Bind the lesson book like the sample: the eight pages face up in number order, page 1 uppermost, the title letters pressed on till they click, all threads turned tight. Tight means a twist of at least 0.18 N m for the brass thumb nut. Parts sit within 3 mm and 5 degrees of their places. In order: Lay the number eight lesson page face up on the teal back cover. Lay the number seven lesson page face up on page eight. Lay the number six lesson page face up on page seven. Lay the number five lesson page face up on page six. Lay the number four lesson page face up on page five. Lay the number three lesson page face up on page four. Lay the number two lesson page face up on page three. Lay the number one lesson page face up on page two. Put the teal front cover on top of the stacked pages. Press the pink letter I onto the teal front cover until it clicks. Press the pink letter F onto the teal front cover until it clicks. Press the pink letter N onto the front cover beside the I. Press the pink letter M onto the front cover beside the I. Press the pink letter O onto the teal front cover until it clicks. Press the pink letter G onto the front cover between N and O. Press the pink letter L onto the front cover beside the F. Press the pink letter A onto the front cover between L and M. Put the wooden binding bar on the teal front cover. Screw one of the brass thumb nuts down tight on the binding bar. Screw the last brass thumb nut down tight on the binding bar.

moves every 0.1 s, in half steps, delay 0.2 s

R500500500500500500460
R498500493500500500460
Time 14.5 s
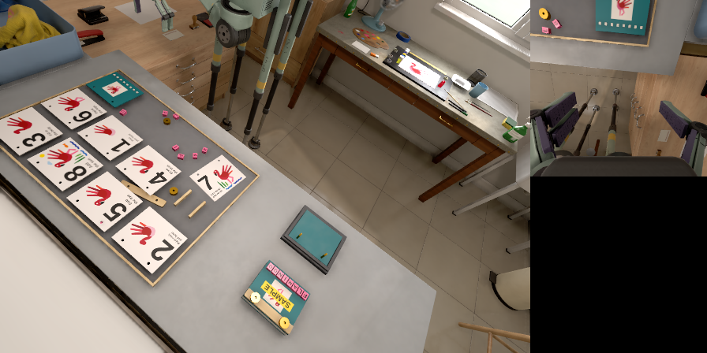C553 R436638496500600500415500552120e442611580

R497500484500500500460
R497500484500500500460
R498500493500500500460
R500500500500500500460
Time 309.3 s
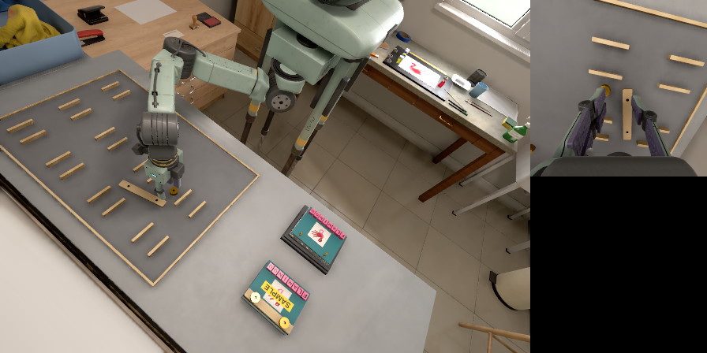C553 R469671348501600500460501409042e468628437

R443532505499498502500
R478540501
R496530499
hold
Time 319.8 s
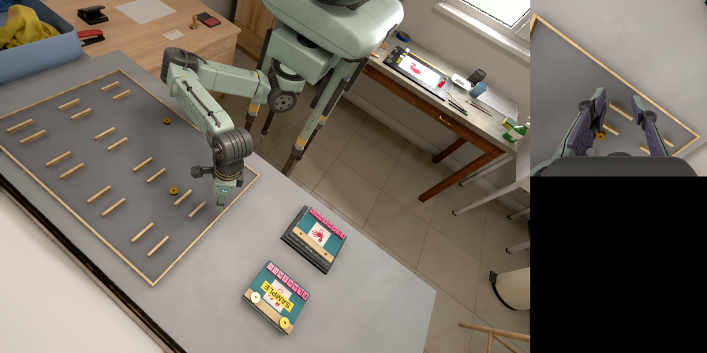C553 R507671345500600500506500400041e470626426

R397504534499474502500e494484566
R401506533499474502500e493502557
R411514530500476500500e492520542
R443530518500484500500e493524527
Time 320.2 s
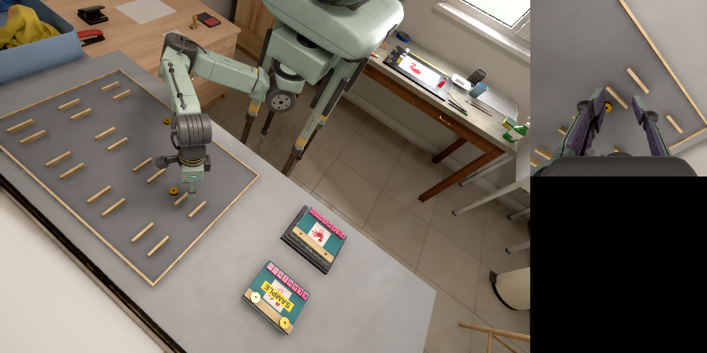C553 R485671352500600500525500403044e468626440

R478540507
R496530501
hold
hold
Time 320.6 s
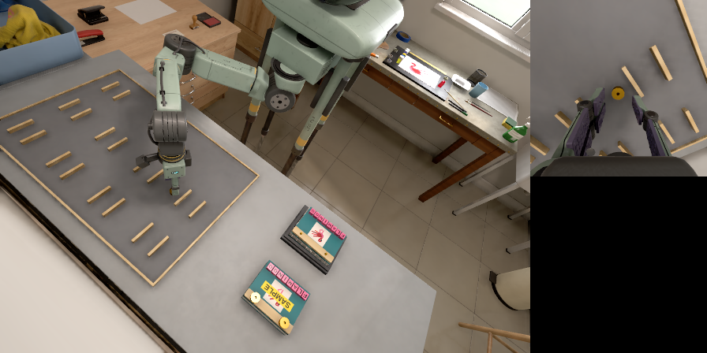C553 R478678355500600500532500405044e467631444

hold
R500516500502500501495
R497532501502500501491
R500540500
R500532500
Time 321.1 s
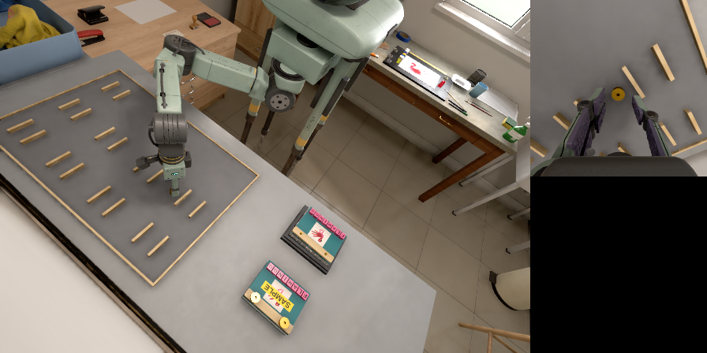C553 R478680355500600501532501405043e467632443

R500518500
R500506500
R500500500
R500500500500500500465
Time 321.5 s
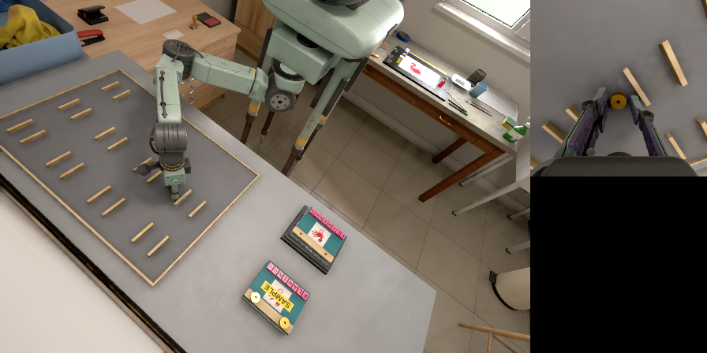C553 R478685355500600501532501405035e466635444

hold
hold
hold
hold
hold
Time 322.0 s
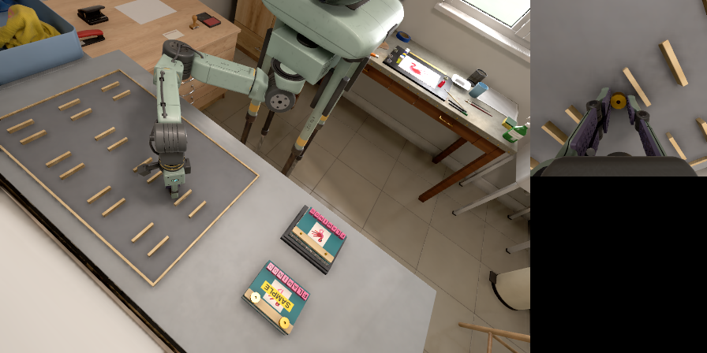C553 R477686355500600501532501405025e466635444

hold
hold
hold
hold
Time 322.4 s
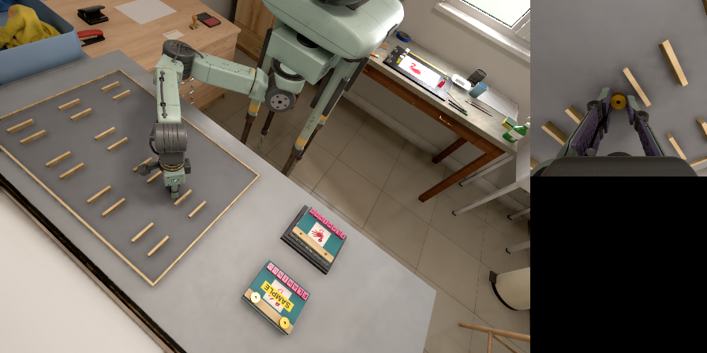C553 R477686355500600501532501405024e466635444

R500474500e503480497
R503444499500498500500e506464496
R511416498500496500500e508456488
R524408493500490500500e510454482
R555430483500474500500e511464470
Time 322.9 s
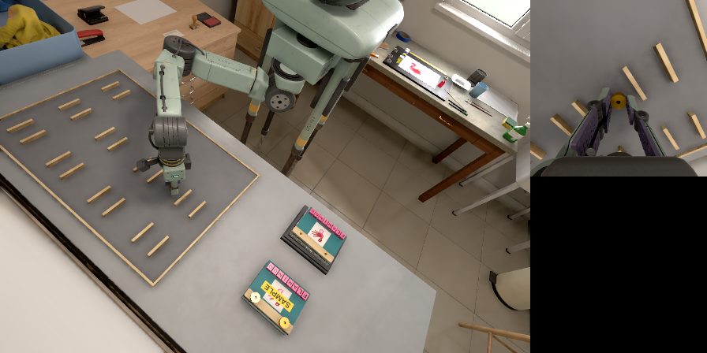C553 R479673355500600501534501406024e467629443

R583464474500458500500e510480455
R605488467500448500500e509496439
R607496468501446498500e510500436
R607500468501446498500e513502433
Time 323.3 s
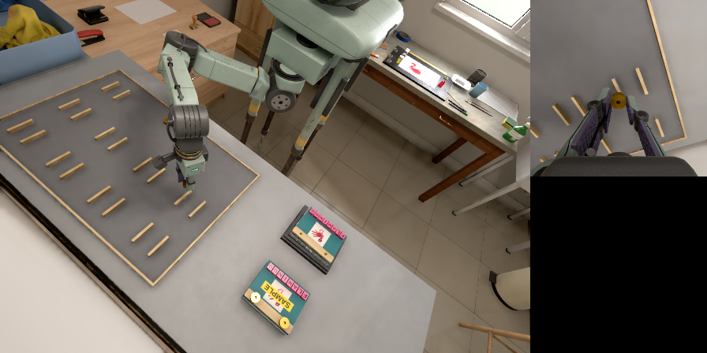C553 R494665350499600501557501418024e469624434

R607502468501444498500e517504428
R607502468501444498500e523502423
R607500468501446498500e527500423
R607500468498446499500e532502422
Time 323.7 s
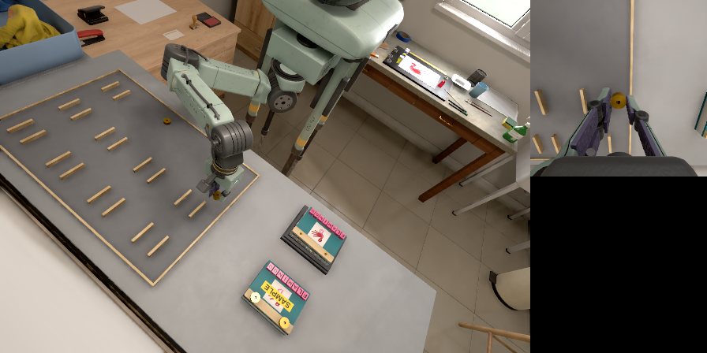C553 R516666343499600501585501447024e473624419

R607500468498446499500e539500420
R607500468501446498500e543502420
R607500468501446498500e550502418
R607500468501444498500e556504420
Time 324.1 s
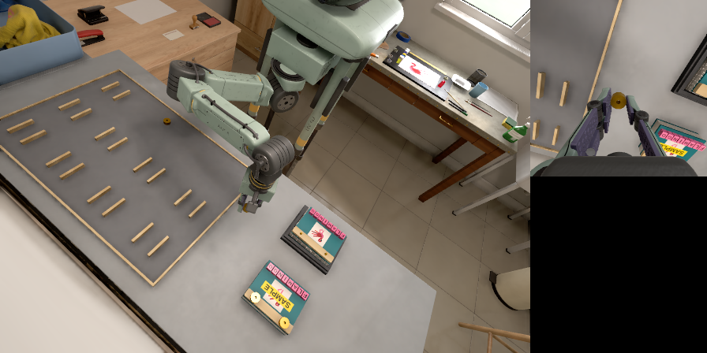C553 R541665335499600501599501488024e481624401

R607500468499444497500e564504421
R605500467498446499500e567506426
R605500467498448499500e571504430
R607500468501448498500e576502436
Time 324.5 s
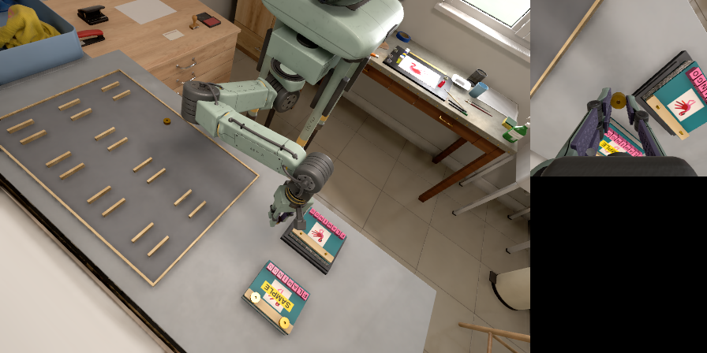C553 R561666328499600501597500524024e494625384

R607502468501446498500e583500438
R597504466498452499500e581506446
R587508465498460499500e575508455
R564518468499476497500e558510468
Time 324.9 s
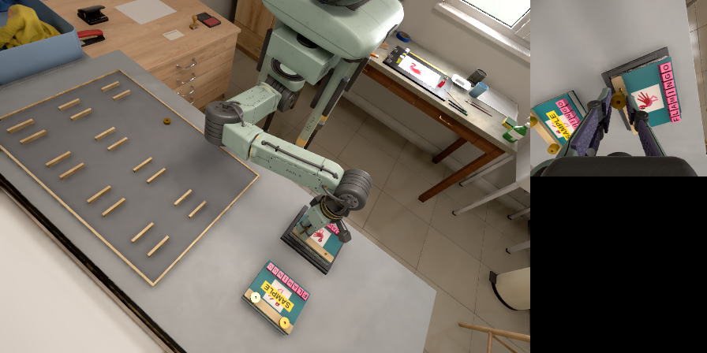C553 R583666321499600502581500558024e511625371

R540522470
R517516481
hold
hold
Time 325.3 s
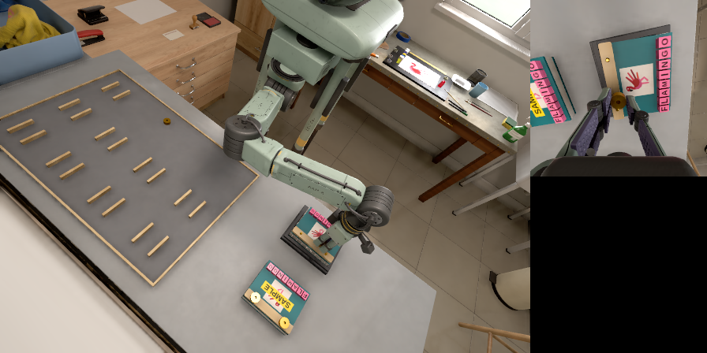C553 R593670315500600501574499567024e520627365

R498500499
hold
hold
R511500487499500502500
R519504475
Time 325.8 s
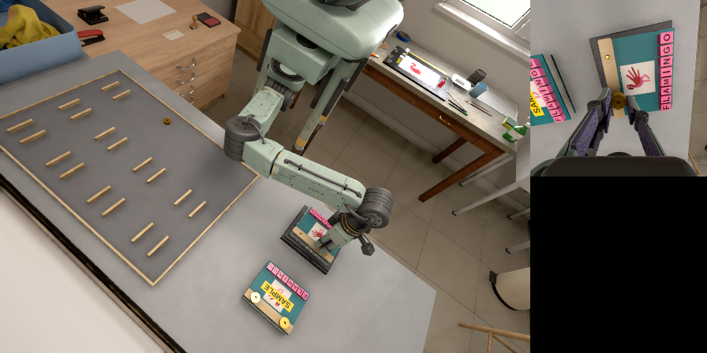C553 R593670315500600501575499567024e520627365

R521508476
R515512482498500499500
R508508490
hold
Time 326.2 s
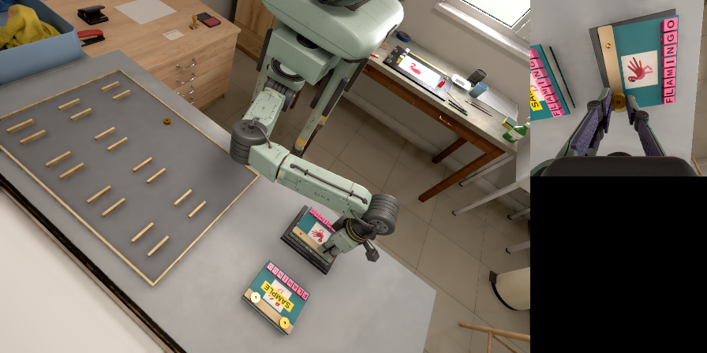C553 R596671311499600501575500567024e526628363

hold
hold
R500502500
R500506500
R500510500
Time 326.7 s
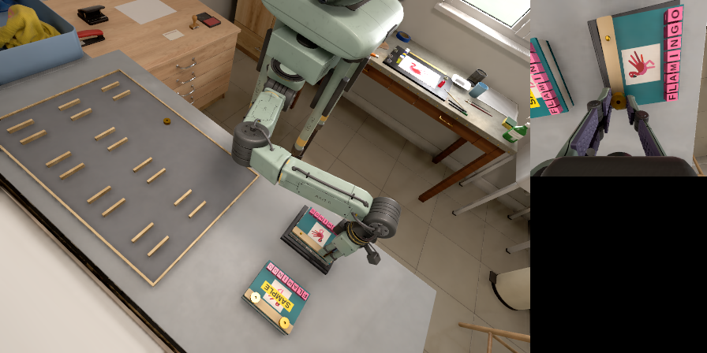C553 R597672310499600500575500567024e526629363

R500510500
R500508500
hold
hold
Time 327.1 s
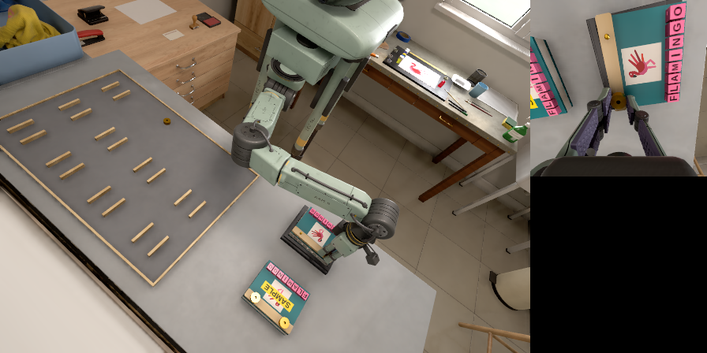C553 R597673310499600500575500567024e526629363

R500502500500550500500e499488502
R500500500500598500500
R502500501499622502500e501482504
R502500501499622502500
R502500501499622502500e500480506
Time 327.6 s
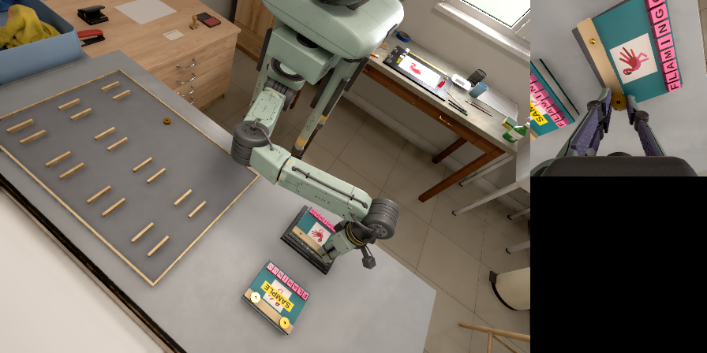C553 R597673310499600500596500528024e526627363

R502500501497622501500
R502500501497622501500e503482503
R503500499500624500500
R503500499500624500500e505480504
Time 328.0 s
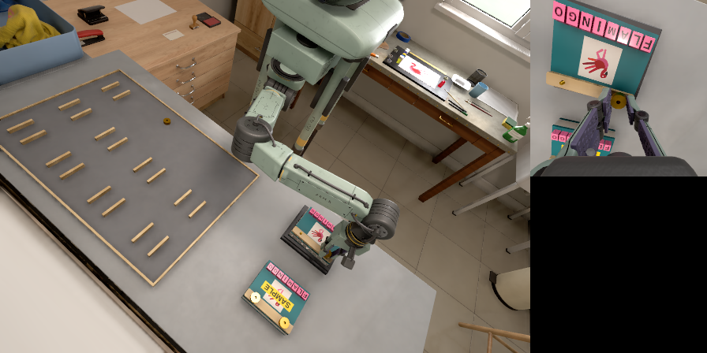C553 R597673310499600500583501444024e526624364

R503500499500624500500
R503500499498624499500e504476506
R503500499497620501500
R501500498497622501500e504478506
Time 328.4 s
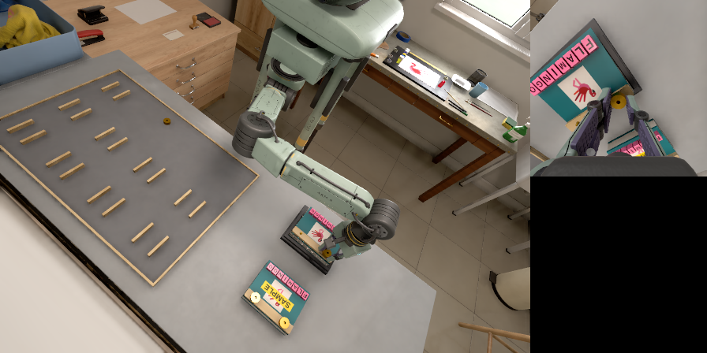C553 R597673310499600500497500400024e526620365

R501500498498624499500e504474508
R501500498498624499500e501490503
R501500498497624501500
R499500497497624501500
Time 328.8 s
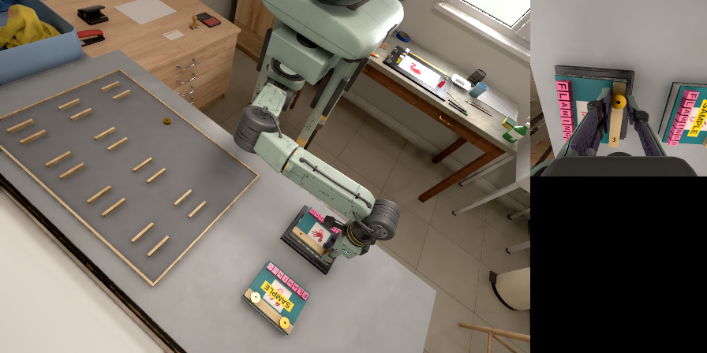C553 R597673310499600501429500430024e527616366

R499500497497622501500e498504499
R498500499497622501500
R498500499499624502500
R498500499499624502500e500500500
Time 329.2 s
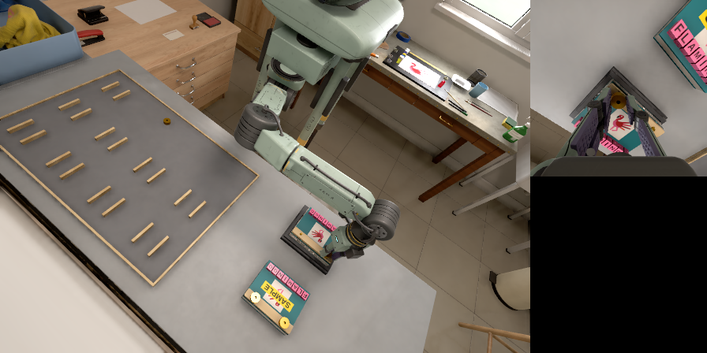C553 R597673310500600500401500511024e527617366

R497500501499616502500
R497500501499592502500
R497500501499562502500
R497500501499544502500
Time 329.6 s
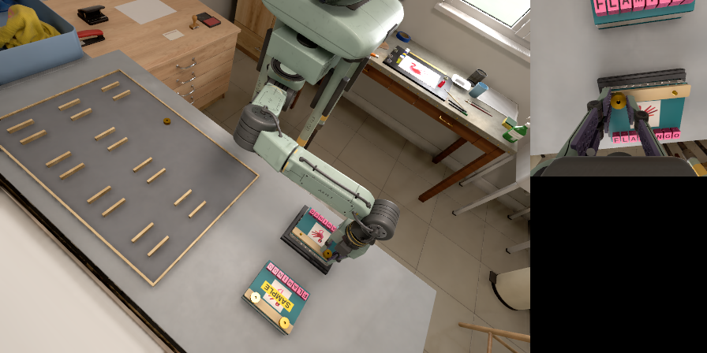C553 R597673310500600500448500585024e527616366

R497500501499542502500
R500500500500540500500
R500500500500546500500e498514495
R499500502499572502500
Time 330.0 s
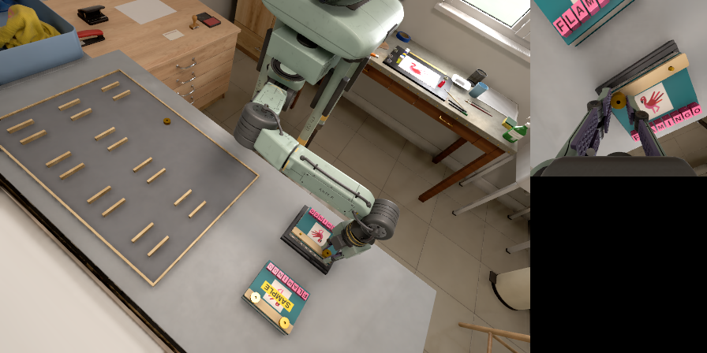C553 R597673310499600500477500597024e527615367

R499500502499596502500
R499500502500570500500
hold
R499500502500504500500
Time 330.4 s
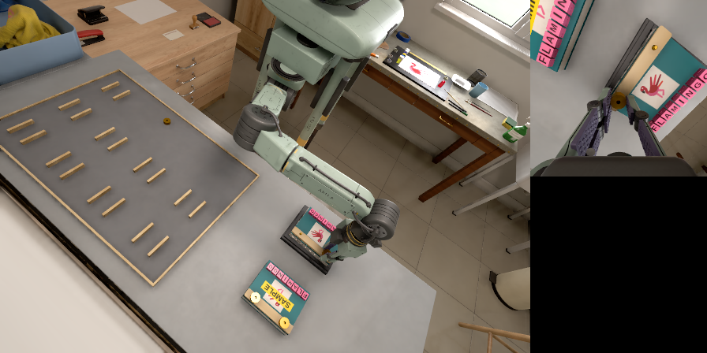C553 R597673310499600500526500597024e526616366

hold
R499500502500492500510
R500500500500450500509e500504500
R500500500500404500500
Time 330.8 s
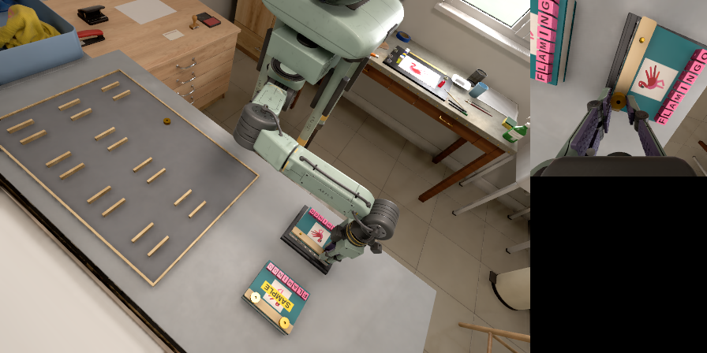C553 R597673310499600500531500595024e526616366

R501500498500380500500e498520493
R501500498500376500500
R501500498502378501500e500520494
R501502498502374501500
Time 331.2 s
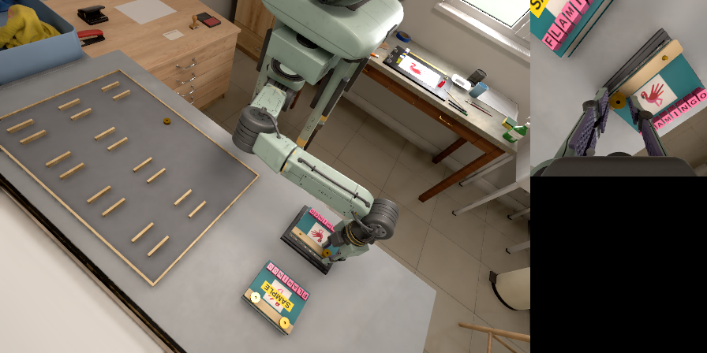C553 R597673310499600500466500594033e526620365

R501500498502376501500e501514496
R502500501501378498500
R502500501501376498500e499516496
R500500500502378501500
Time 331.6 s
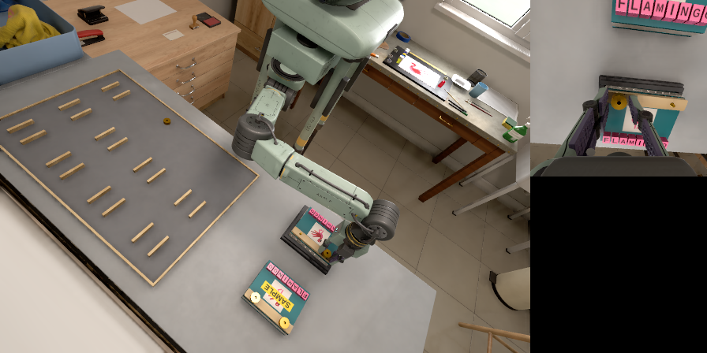C553 R597673310499600500405499531033e526624364

R501500498502376501500e503510497
R504500501500376500500
R502500501500376500500
R502500501500376500500e501514496
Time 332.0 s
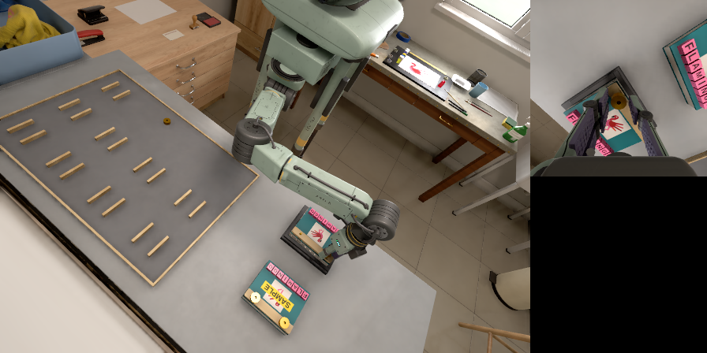C553 R597673310499600500416500446033e526627363

R502500501502378501500
R499500502502374501500e501508498
R499502502503376499500
R500500500501376498500e498506499
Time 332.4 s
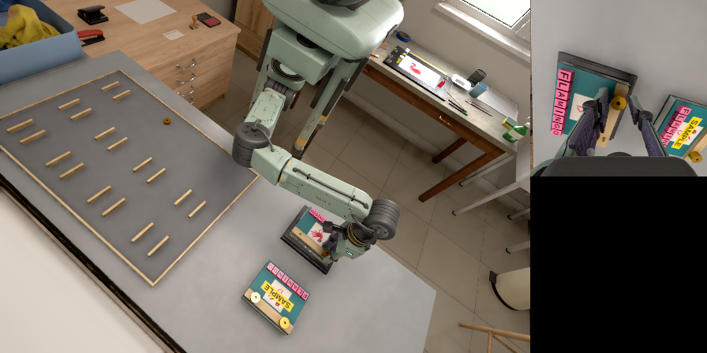C553 R597673310499600500499500400033e527630362

R501500503500376500500
R499500502500378500500
R499500502502374501500e499492502
R498500499502376501500e495476507
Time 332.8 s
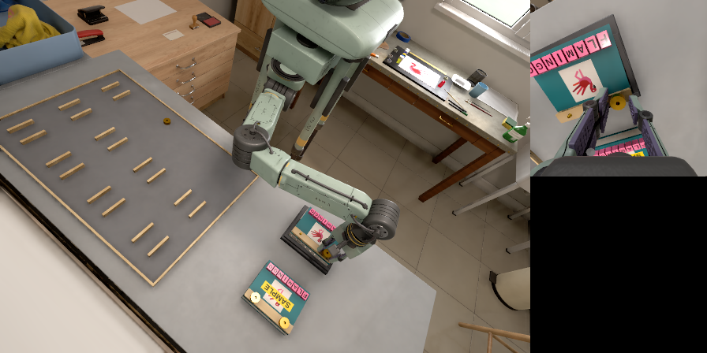C553 R597673310499600500570500428033e526632362

R498498499500376500500
R500500500501378498495e498506499
R500502500503376499500
R498500499502384501500e501508498
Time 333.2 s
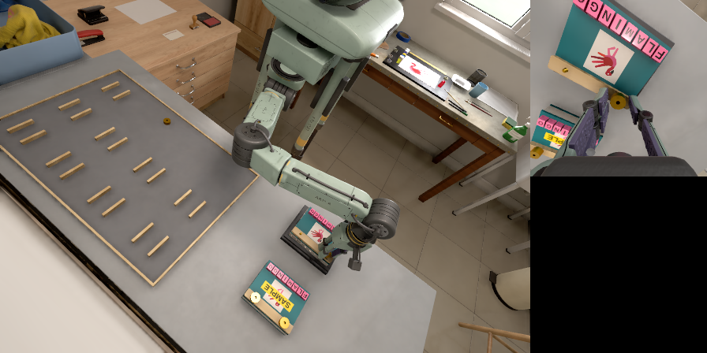C553 R597673310499600500598501521031e526630363

R498500499500424500500
R500500500500472500500
hold
hold
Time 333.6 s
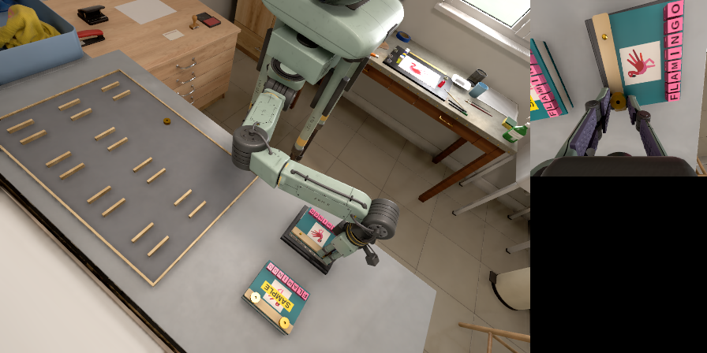C553 R597673310499600500573501569028e526632362

R500500500500550500472
R500500500500598500500e499492502
R502500501498622499500
R501500503497624501500e499486504
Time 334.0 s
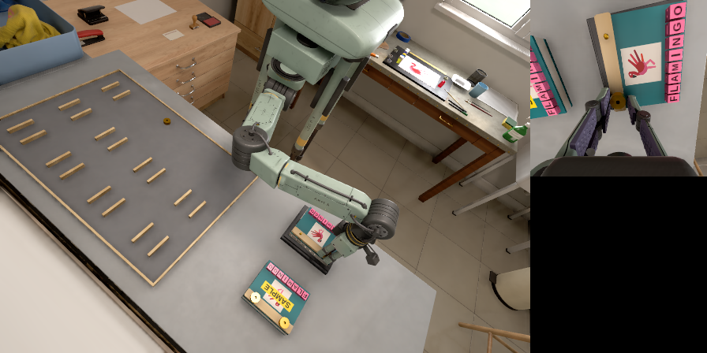C553 R597673310499600500586501551026e526631362

R502500501500626500500
R502500501500620500500e501484503
R502500501500588500500
R502500501500560500500
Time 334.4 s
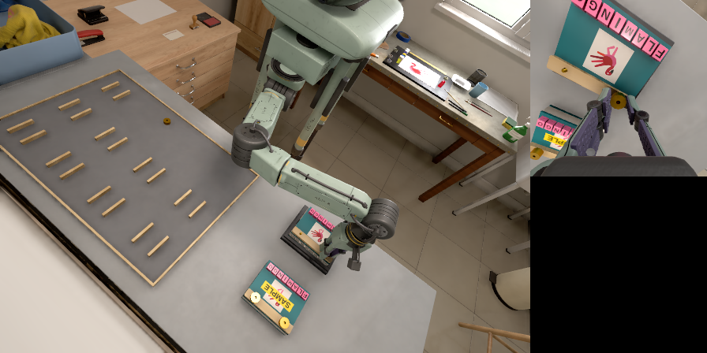C553 R597673310499600500594501465024e526629363

R500500500500544500500
R502500501500542500500
R502500501500540500500e501490503
R502500501500546500500
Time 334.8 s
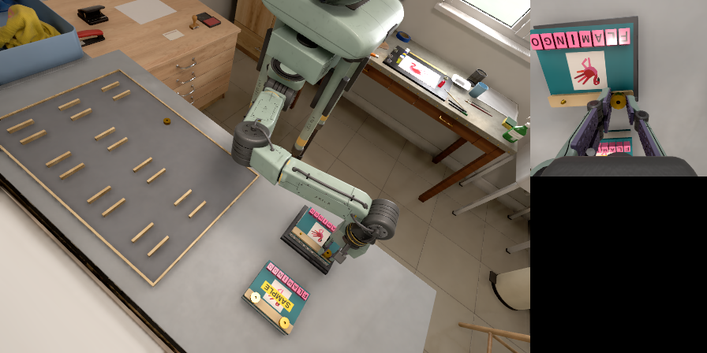C553 R597673310499600500570501428024e526628363

R500500500499572502500
R501500498499604502500e501488503
R501500498497620501500
R501500498498622499500e501480504
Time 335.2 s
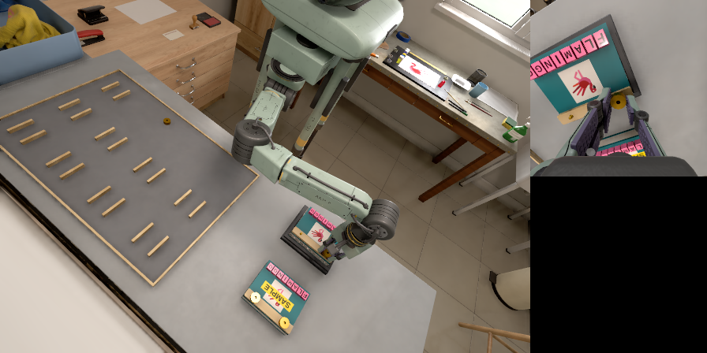C553 R597673310499600500532501405024e526626363

R501500498498622499500
R501500498497624501500e500480506
R499500497497624501500
R499500497497624501500e502476507
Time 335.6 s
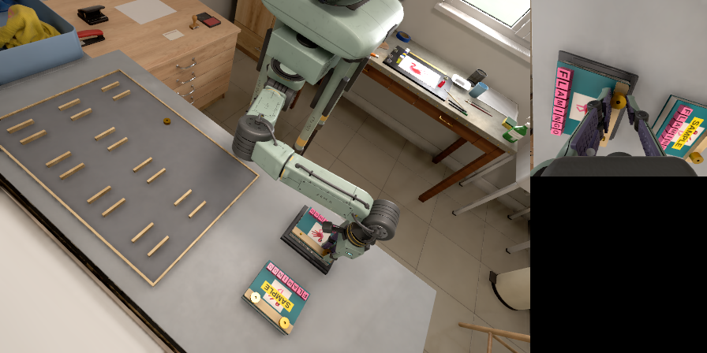C553 R597674310499600501447500415024e526623364

R499500497497624501500
R496500499497618501500e502476507
R496500499497590501500
R496500499499562502500
